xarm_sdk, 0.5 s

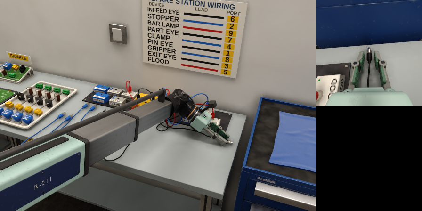R 871 -331 18, -3 -86 -50, -100 4 0, 26. Base. Camera -130 -475 753, 79 33 -52, 39 -92 1
arm.set_servo_cartesian([870.8, -330.7, 18.5, 179.9, -59.7, -91.9])
arm.set_gripper_position(234)
base.move(0.0, 0.0, 0.0)

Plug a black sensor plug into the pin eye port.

arm.set_servo_cartesian([871.1, -328.8, 27.5, 179.8, -59.7, -91.9])
arm.set_gripper_position(0)
